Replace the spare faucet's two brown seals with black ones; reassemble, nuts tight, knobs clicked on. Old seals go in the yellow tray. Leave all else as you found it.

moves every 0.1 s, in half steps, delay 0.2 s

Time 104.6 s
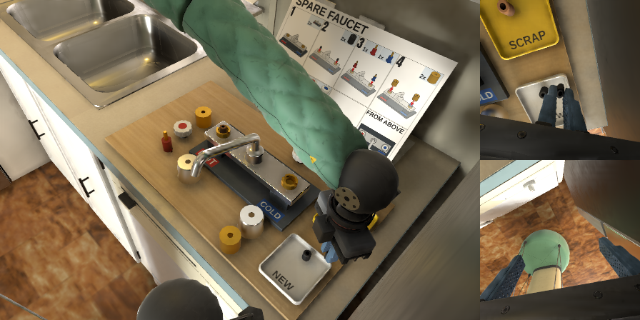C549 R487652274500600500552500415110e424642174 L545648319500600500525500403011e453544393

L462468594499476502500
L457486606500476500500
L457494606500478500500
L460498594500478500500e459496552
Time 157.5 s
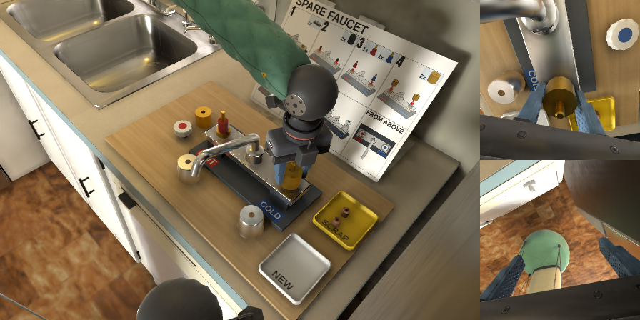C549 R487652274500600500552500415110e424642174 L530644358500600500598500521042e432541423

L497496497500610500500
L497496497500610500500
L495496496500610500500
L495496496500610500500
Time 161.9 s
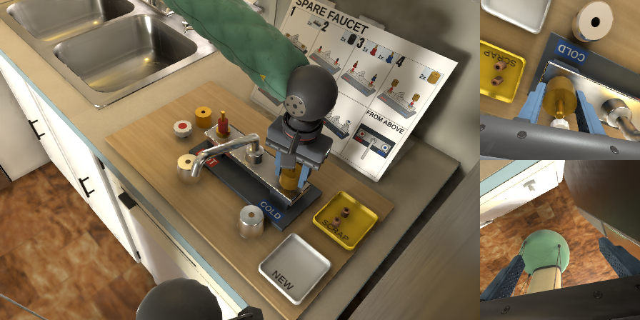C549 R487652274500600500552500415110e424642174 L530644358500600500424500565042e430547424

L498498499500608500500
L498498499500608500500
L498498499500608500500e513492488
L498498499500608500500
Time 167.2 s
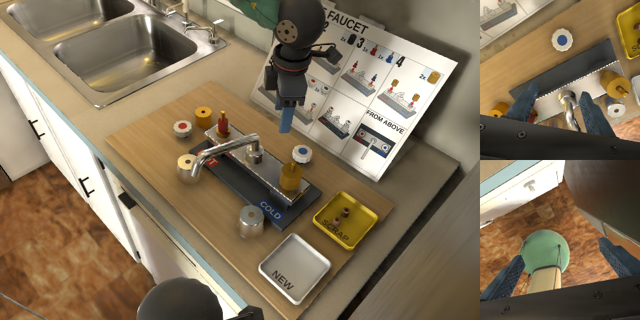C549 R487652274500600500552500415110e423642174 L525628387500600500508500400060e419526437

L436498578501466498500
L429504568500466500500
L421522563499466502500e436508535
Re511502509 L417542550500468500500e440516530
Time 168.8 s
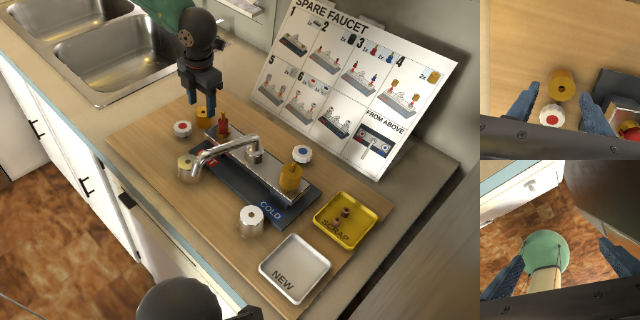C549 R487652274500600500552500415110e424642174 L480652419500600500570500429060e377535460

hold
L500496496
hold
hold
hold
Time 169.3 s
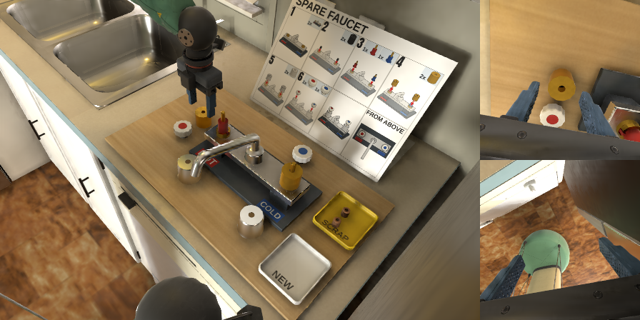C549 R486652274500600500552500415110e424642174 L480652419500600500570500429060e377534460

L501510498
L503522499
L503530499
L500530500
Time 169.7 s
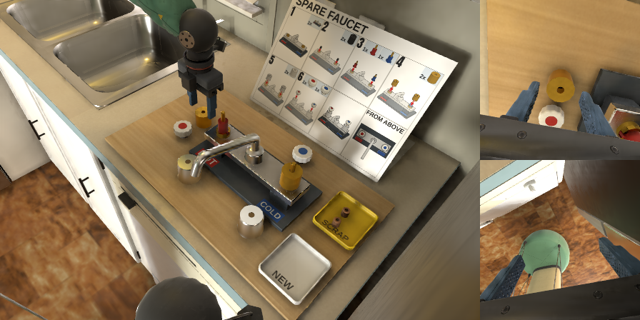C549 R486652274500600500552500415110e424642174 L481655419500600500570500429060e378536459

L498524499
L499514497
hold
L497498497
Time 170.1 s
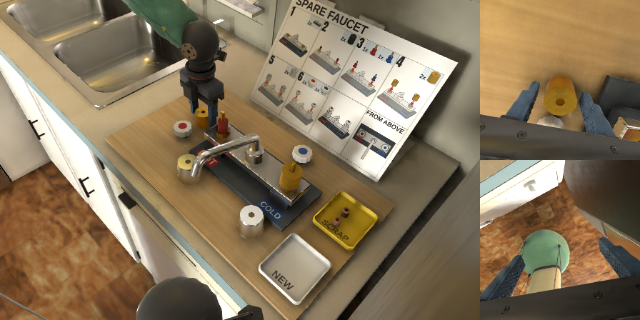C549 R487652274500600500552500415110e424642174 L481660419500600500570500429060e380539458

L497496497500500500471
hold
hold
L500498500
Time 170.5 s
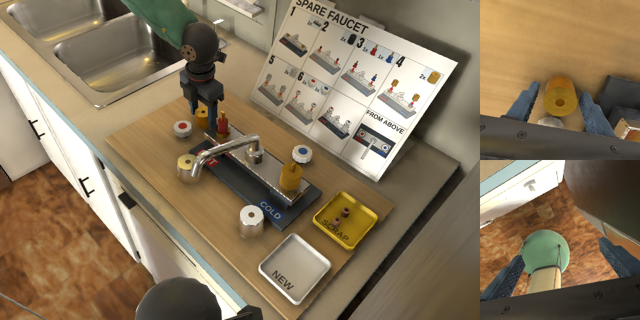C549 R486652274500600500552500415110e424642174 L481660419500600500570500429060e380539458

hold
hold
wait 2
L499492497500456500500
L499484497500410500500e501508498
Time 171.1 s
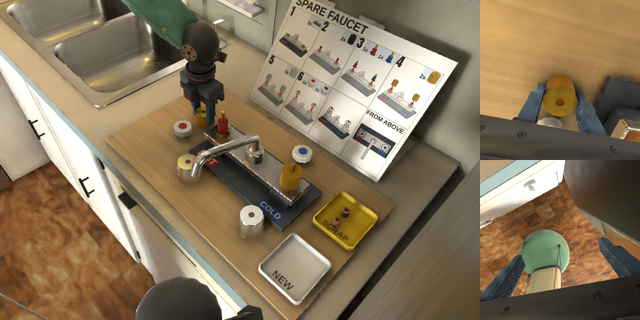C549 R486652274500600500552500415110e424642174 L481660419500600500570500429042e380539458

L498466499500392500500e497498501
L496448498500394500500e494488504
L498430495500392500500
L502422490500394500500
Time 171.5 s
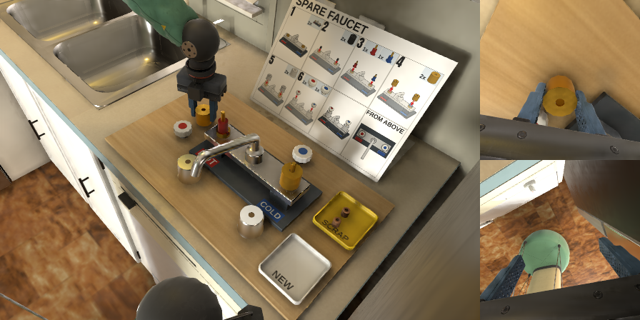C549 R487652274500600500552500415110e424642174 L481657419500600500597500474042e378539459

L509422478500394500500
L517428464500402500500e519486495
L527428450500402500500e534484490
L533428440500402500500e545486486
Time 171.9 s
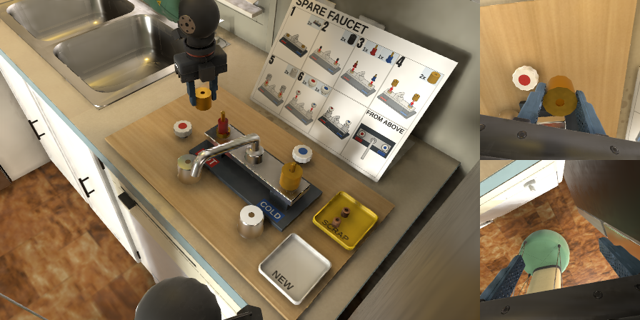C549 R486652274500600500552500415110e424642174 L482640416500600500580500560042e375534460

L534434432500402500500e552486482
L534444432500402500500
L529460440500400500500
L521482454500400500500
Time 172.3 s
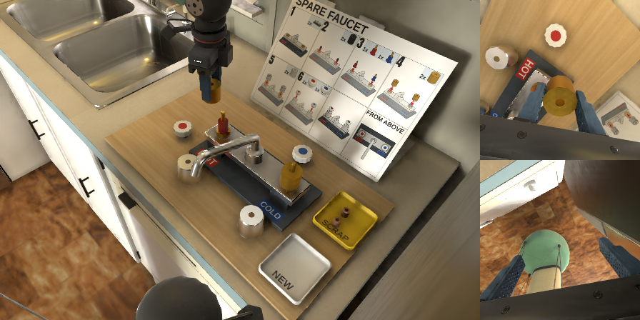C549 R487652274500600500552500415110e424642174 L488627405500600500528500596042e381531459

L515506467500396500500e535518484
L507528483500394500500
L501540492500392500500
L497544497500394500500
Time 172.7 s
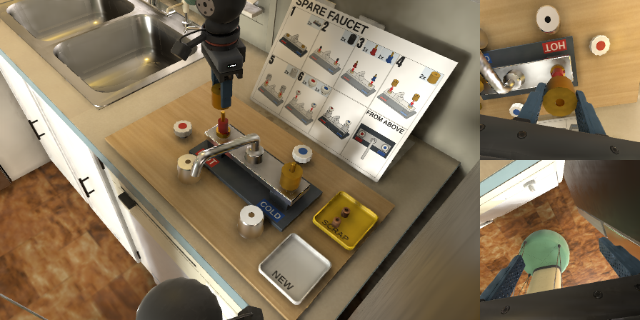C549 R487652274500600500552500415110e424642174 L494624395500600500454500589042e389532455

L497538501501394498500e506538491
L497528501501392498500e506534491
L496516498500408500500e505526493
L496508498500452500500e507518494
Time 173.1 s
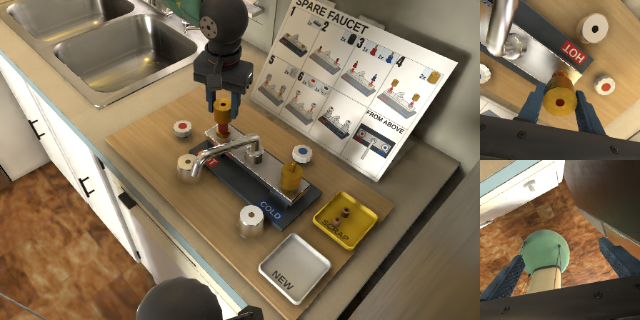C549 R487652274500600500552500415110e424642174 L495633394500600500404500528042e390540454

L498500499500486500500e509508495
hold
hold
hold
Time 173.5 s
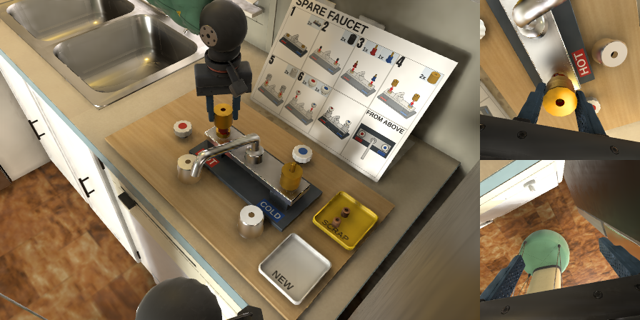C549 R487652274500600500552500415110e424642174 L494636394500600500401500485042e390543454

hold
L496498498
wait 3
L497504501
L497512501
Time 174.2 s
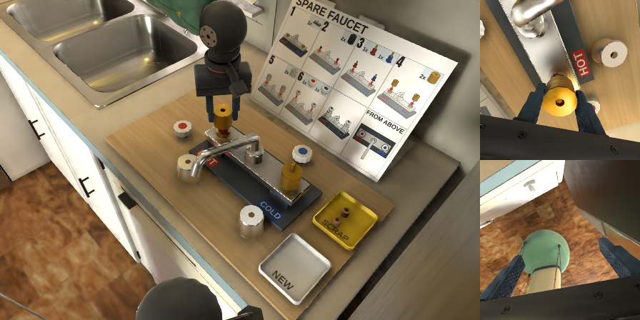C549 R487652274500600500552500415110e424642174 L494636394500600500401500486042e390543454

L497518501
L498520499
L498518499
L498512499
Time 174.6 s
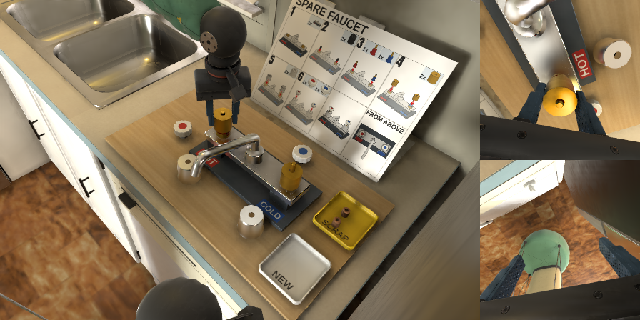C549 R487652274500600500552500415110e424642174 L494640394500600500401500486042e390545453

L498504499
hold
hold
L496498498500546500500
L496498498500592500500e515488495
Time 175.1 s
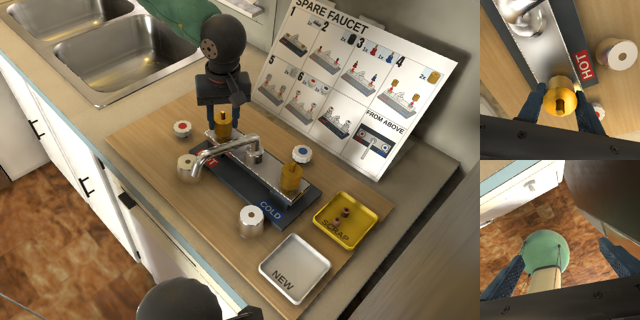C549 R487652274500600500552500415110e424642174 L494643394500600500401500486042e390546453

L496498498500608500500
L496498498500608500500e517488494
L496498498500608500500
L496498498500610500500e517486494
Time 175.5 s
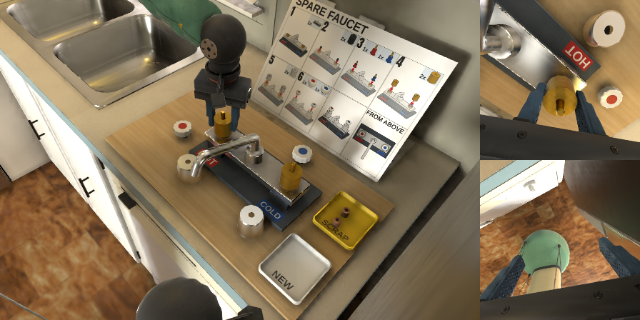C549 R487652274500600500552500415110e424642174 L494643394500600500408500539042e391544453

L496498498500610500500
L496498498500610500500
L496498498500608500500e516490493
L496498498500608500500
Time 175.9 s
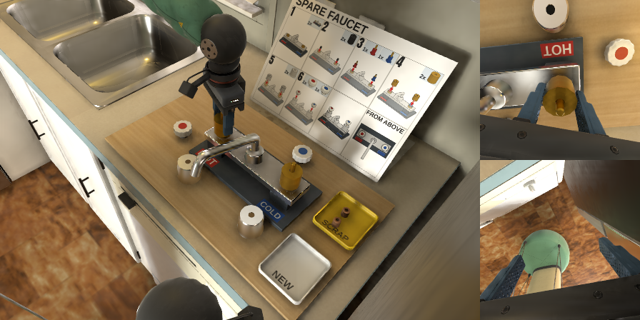C549 R487652274500600500552500415110e424642174 L494643394500600500477500597042e393539453

L496498498500610500500e516490493
L496498498500612500500
L496498498500608500500e516492493
L496498498500608500500
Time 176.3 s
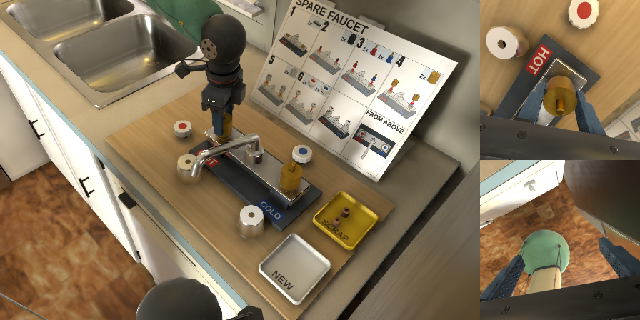C549 R487652274500600500552500415110e424642174 L494643394500600500556500583042e394536452

L496498498500610500500e516490493
L496498498500608500500
L496498498500612500500
L498498499500612500500e516494492
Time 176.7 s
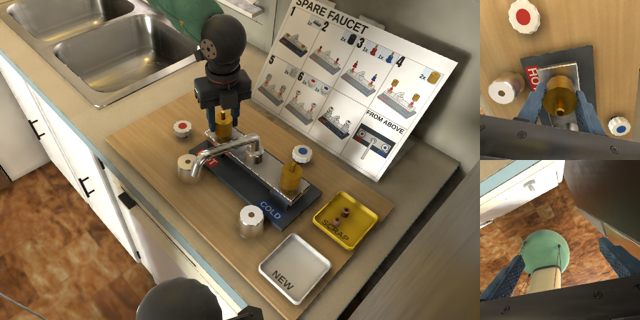C549 R487652274500600500552500415110e424642174 L494643394500600500597500526042e395533452

L498498499500608500500
L498498499500608500500
L498498499500610500500e513492495
L498498499500610500500
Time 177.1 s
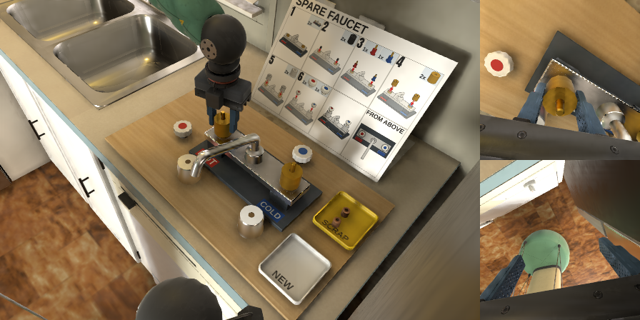C549 R487652274500600500552500415110e424641173 L494643394500600500584500446042e397531452

L498500499500604500510
L498500499500570500500
hold
L496496498
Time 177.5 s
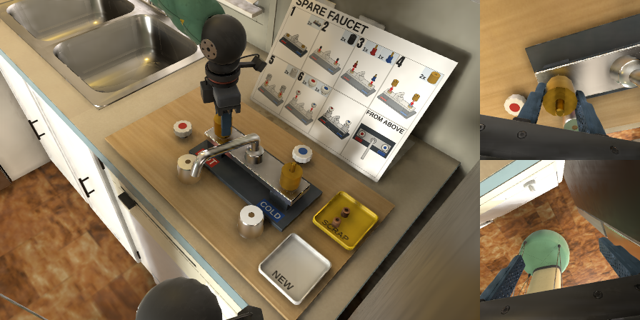C549 R487652274500600500552500415110e424643174 L494643394500600500512500401052e398529451

L496496498501494498500
L497496501501458498500e509504495
L497496501500416500500
L498496499500396500500
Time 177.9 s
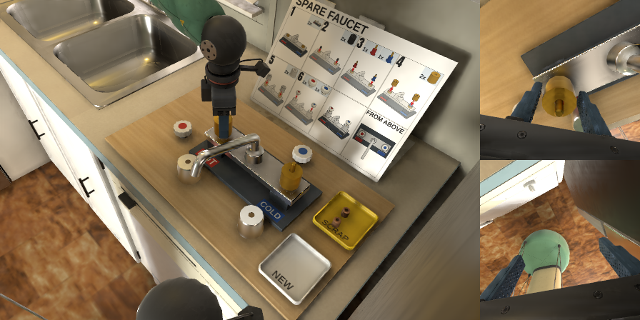C549 R487652274500600500552500415110e424642174 L494643394500600500513500401052e398528451

L496500498500392500500
L498496499500390500500e503516497
L498496499500390500500
L498498499501390498500
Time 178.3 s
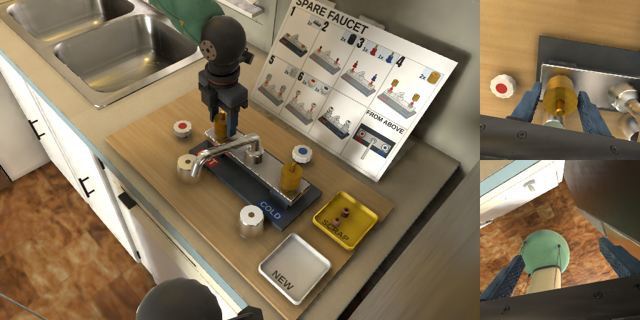C549 R487652274500600500552500415110e424642174 L494643394500600500578500438052e397531452

L496498498501390498500e501516498
L498496499498390499500
L498496499498392499500
L498498499500392500500e501516498
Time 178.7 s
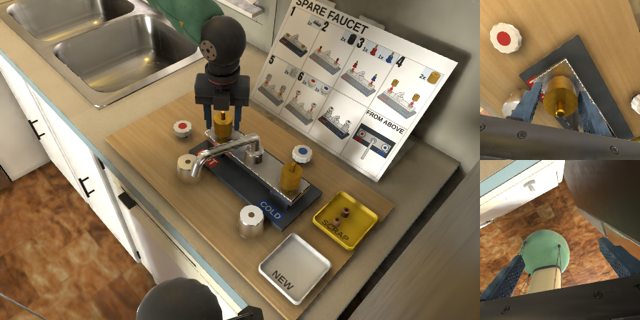C549 R487652274500600500552500415110e424642174 L494643394500600500599500517052e396533452

L498498499500392500500
L498498499500388500500
L496498498500390500500
L498496499501392498500e502518496
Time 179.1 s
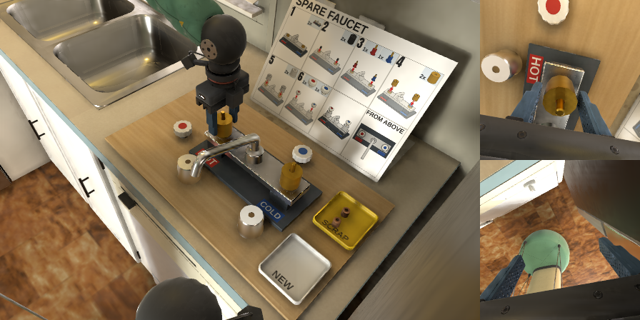C549 R487652274500600500552500415110e424643174 L494643394500600500563500577052e395536452

L496498500500390500500
L498498499500390500500e504518495
L498498499500390500500
L498496499500390500500
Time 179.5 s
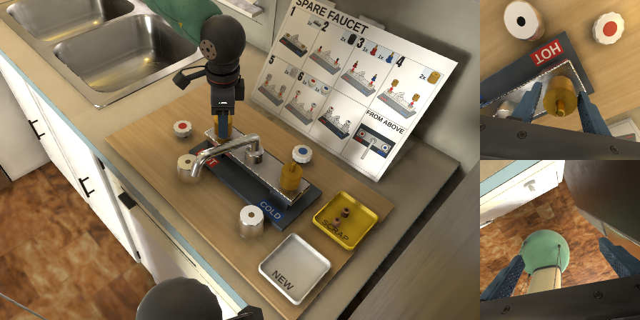C549 R487652274500600500552500415110e424642174 L494643394500600500486500599052e393539453

L498498499500390500500e502518496
L498498499500392500500
L498496499500392500500
L496498498500394500479
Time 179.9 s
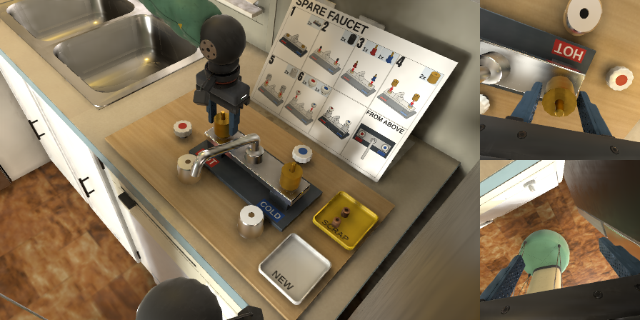C549 R487652274500600500552500415110e424642174 L494643394500600500417500555052e391543453

L496498498500426500500
hold
hold
hold
